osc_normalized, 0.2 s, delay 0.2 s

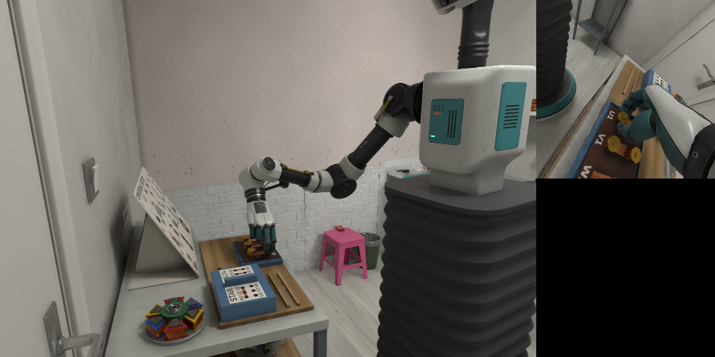R 424 -304 60, 0 0 -100, 20 98 0, 18, tips 15 32 123, 24 65 125, 7 65 124, -10 40 62, -21 39 57. Base. Camera 832 555 493, -43 -88 -23, -90 44 -3

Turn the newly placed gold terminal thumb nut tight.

[-0.001, 0.002, -0.001, -0.004, -0.004, -0.626, 0.93, 0.000, 0.000, 0.000, 0.000, 0.000, 0.000, 0.000, 0.000, 0.000, 0.001, 0.000, -0.009, -0.002, 0.001, -0.009, 0.000, 0.000, 0.000]
